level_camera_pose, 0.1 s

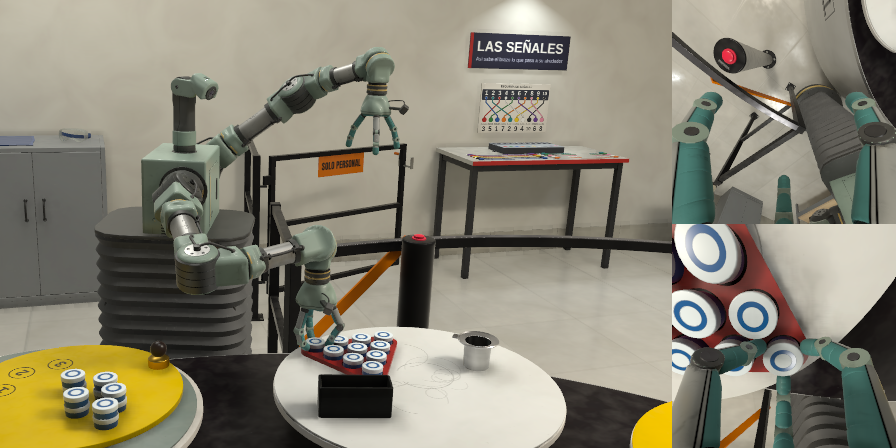R -20 718 1620, 0 100 0, -98 0 19, 45, tips 0 -31 146, 26 14 146, -27 15 146. L 125 337 2171, 0 100 0, 2 0 -100, 142, tips 0 82 147, 71 -41 147, -71 -41 147. Base. Camera 837, 1 26 97, 100 -4 0
R495680655500600500402500519045t500500500i500500500m500500500 L531584793500600500502500400142t500500500i500500500m500500500 B500500500

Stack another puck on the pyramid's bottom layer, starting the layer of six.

R494671654500600500402500521045
